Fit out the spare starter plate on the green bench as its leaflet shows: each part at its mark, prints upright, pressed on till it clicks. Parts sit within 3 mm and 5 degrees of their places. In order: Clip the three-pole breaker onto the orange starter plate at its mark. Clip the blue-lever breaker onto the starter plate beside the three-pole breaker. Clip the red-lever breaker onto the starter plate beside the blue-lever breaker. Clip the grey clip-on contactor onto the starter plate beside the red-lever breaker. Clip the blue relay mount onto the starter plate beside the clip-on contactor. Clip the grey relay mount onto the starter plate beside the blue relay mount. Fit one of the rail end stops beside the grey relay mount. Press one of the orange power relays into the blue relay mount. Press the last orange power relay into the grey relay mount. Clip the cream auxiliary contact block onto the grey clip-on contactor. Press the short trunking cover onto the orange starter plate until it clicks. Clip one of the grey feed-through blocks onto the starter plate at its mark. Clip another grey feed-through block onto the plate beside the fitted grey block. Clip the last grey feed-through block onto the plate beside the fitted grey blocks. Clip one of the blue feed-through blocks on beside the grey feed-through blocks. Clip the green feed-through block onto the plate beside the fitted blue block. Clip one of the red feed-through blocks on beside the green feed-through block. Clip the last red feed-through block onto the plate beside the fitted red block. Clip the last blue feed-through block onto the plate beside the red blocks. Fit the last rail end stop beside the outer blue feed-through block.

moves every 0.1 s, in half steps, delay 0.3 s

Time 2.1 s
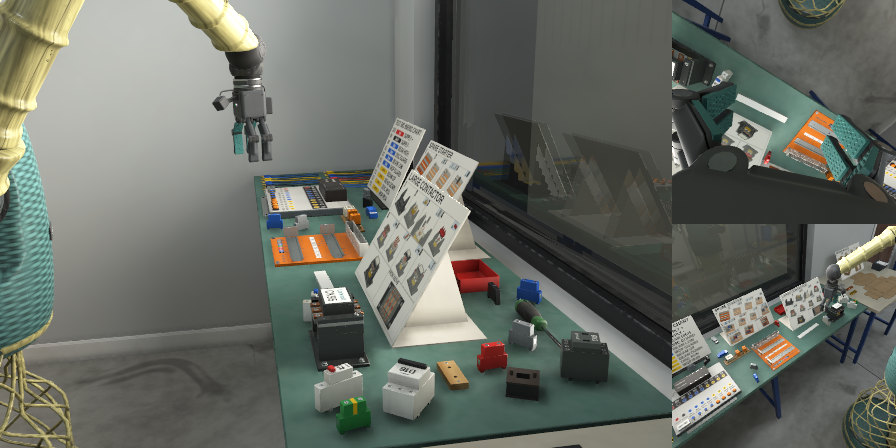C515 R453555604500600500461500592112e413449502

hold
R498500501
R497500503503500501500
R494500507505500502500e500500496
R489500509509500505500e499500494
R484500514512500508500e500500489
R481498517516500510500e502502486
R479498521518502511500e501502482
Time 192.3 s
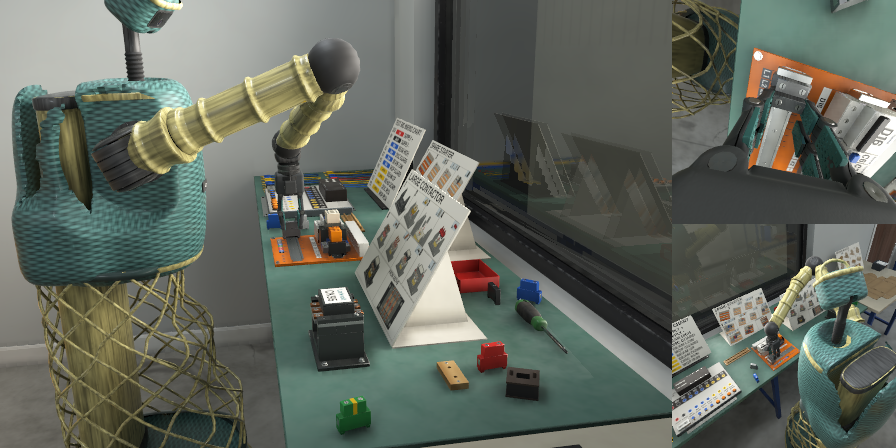C515 R465621701500600499599500514036e499509601

R500528500
R500532500496500500500
R500534500
hold
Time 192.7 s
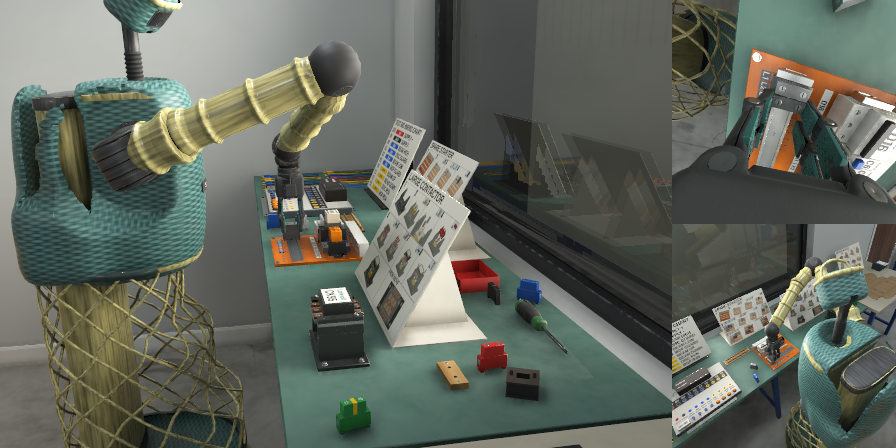C515 R465623701500600500599500514036e499509601

hold
R500520500497500499500
R501508502500500500500e503508501
R501500502e502506499
R501496502
hold
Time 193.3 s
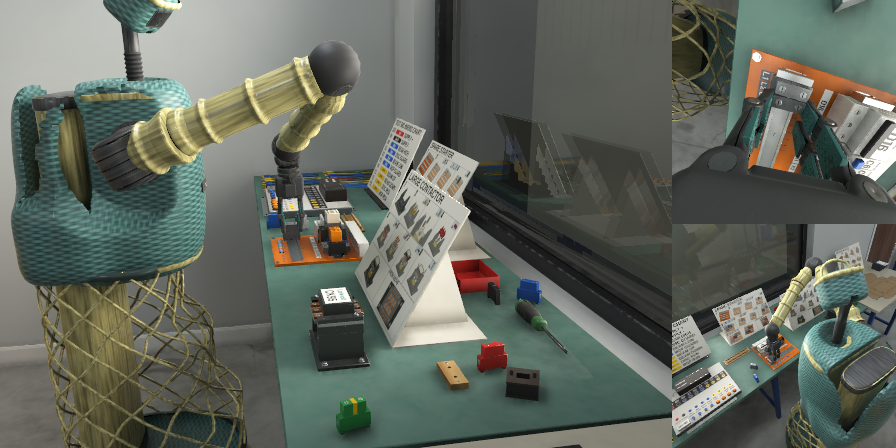C515 R465623701500600500599499514036e499510600

R500494500
hold
hold
R500494500500500500514
hold
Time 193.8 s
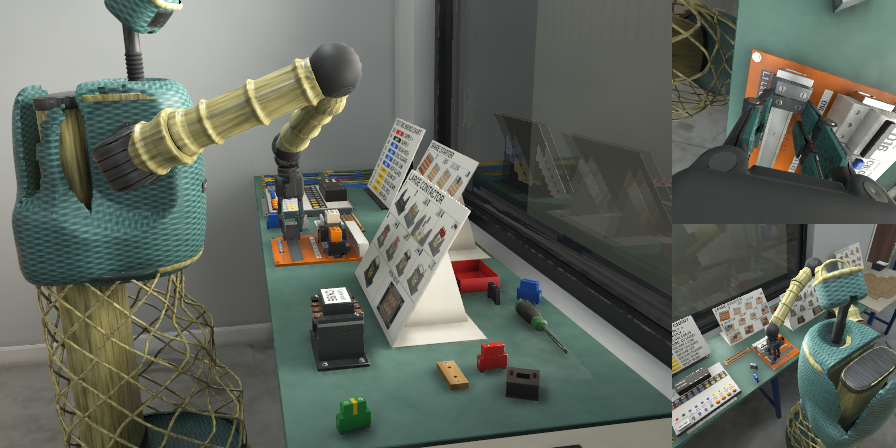C515 R465623701500600500599500514036e500510600

hold
hold
R499502503
hold
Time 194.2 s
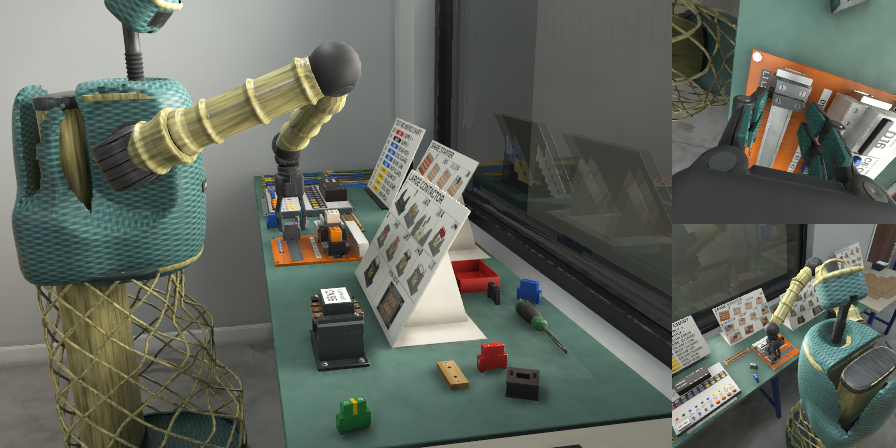C515 R465622701500600500599499514051e499509600

hold
hold
R500488500
R501472502
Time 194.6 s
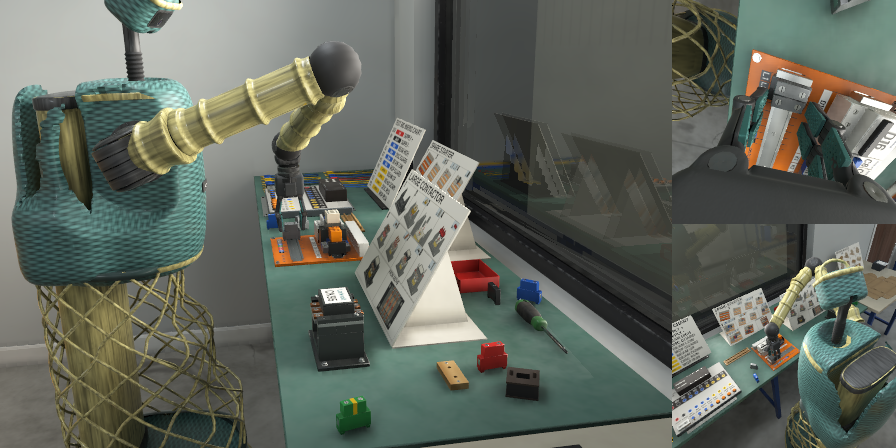C515 R465622701500600500599500514051e499509600

R501456508500498500500
R505448520500494500500
R511446543500482500500
R514450566500472500527
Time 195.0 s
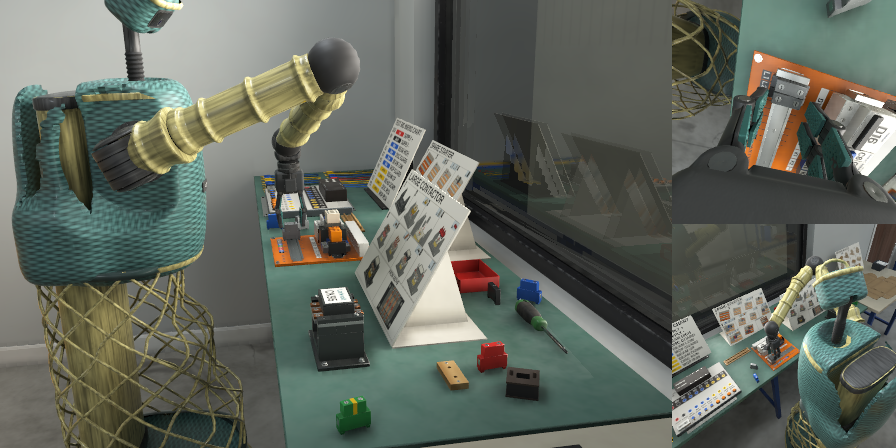C515 R465616702500600501599500515051e498506599

R517466576498464501500
R518482578500462500500
R518502573500462500500
R517518571500462500500
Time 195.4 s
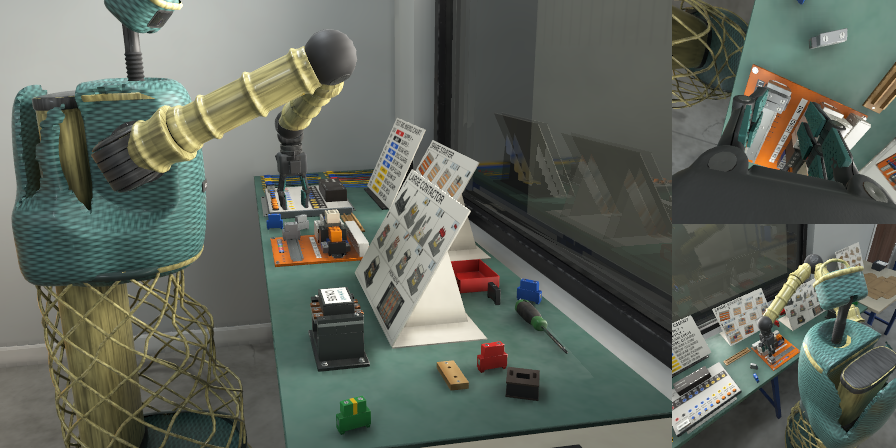C515 R468606714500600500594500533066e498504607

R516536574500464500500
R513544569502468499500
R509542544502478499500
R504530518502488499500
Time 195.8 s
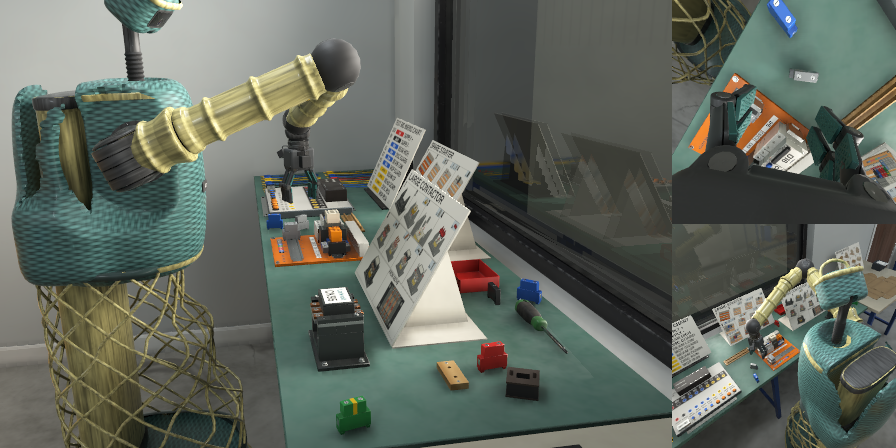C515 R472609730500600499581501558078e500510621

R501516502
hold
R500502500
hold
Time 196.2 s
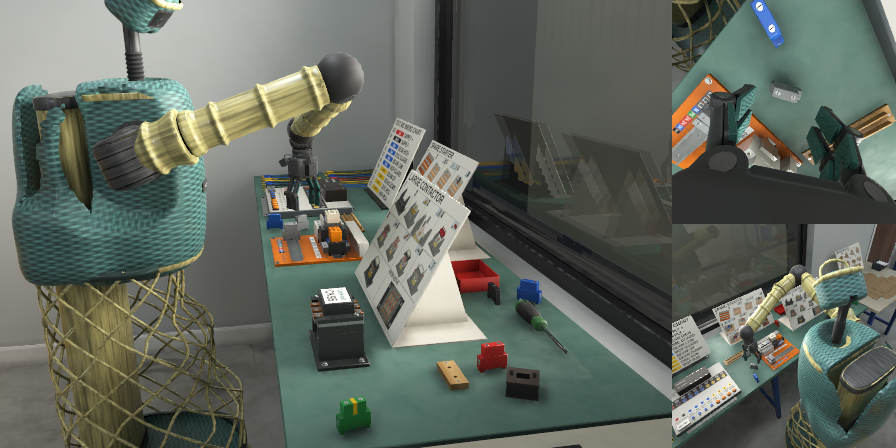C515 R473616736500600500574500567078e502516628

hold
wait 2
R499512498500500500477
R498524496
R500534496
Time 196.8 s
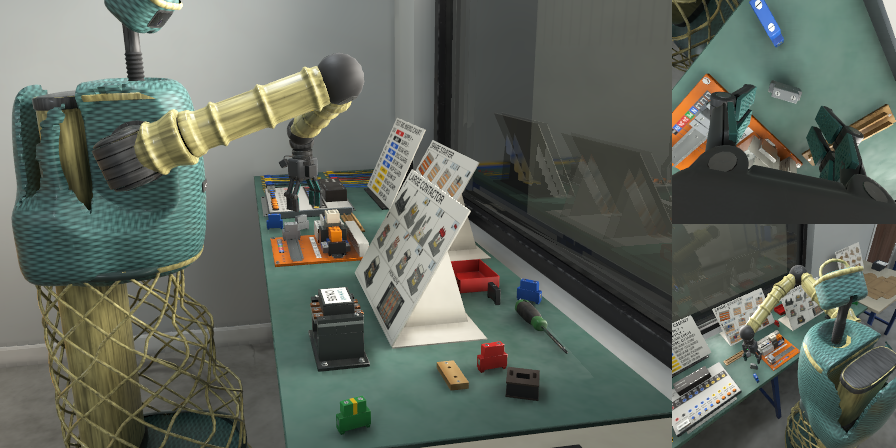C515 R473616736500600500574500567078e502516627

R501536497500500500493
R499532498
R497522499500500500481
R500512500
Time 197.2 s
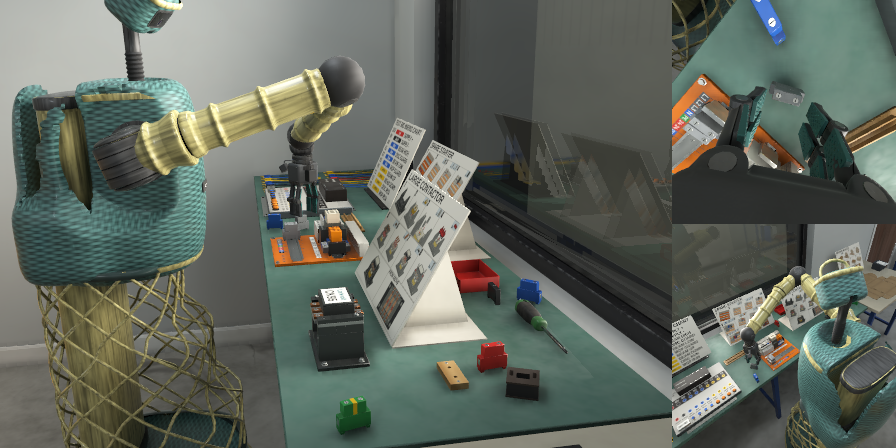C515 R473622735500600500574500567051e503519628

hold
R500506500
hold
hold
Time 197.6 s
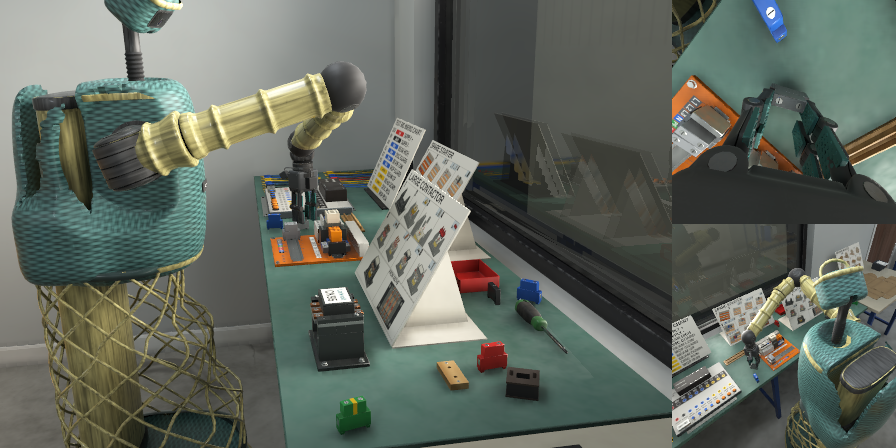C515 R473625735500600500574500567036e503521629

R500494500e500502500
R500482500
R500464496
R498452486
R498440466
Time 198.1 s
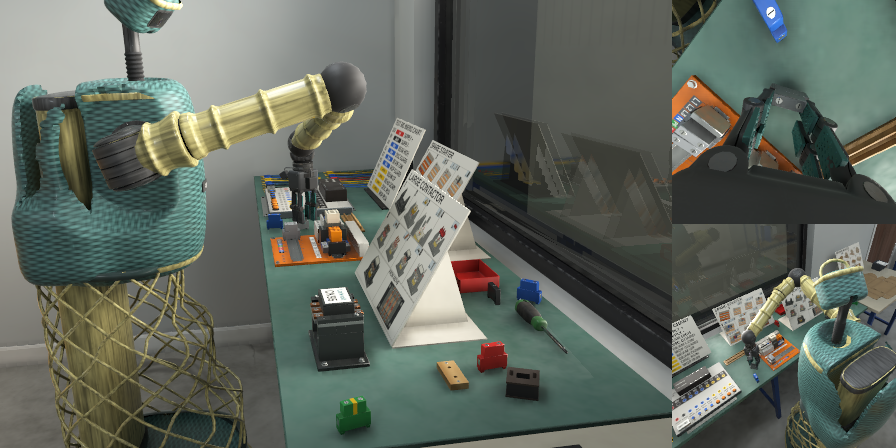C515 R473625735500600500574500567036e503521628

R498434448
R499432430
R496438423498504501500
R496450423498516501500
